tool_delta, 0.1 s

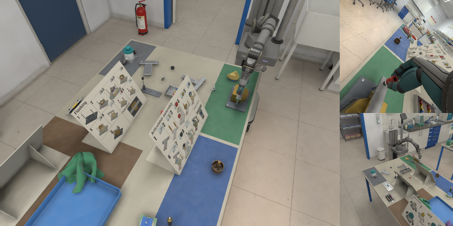R 398 892 895, 0 100 0, -55 0 -83, 12, tips 13 26 105, 17 52 105, 3 50 105. Base. Camera 1032, -1 77 64, 100 1 0

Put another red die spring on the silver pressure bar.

R500500515500500500488t501511497i500491497m500497498
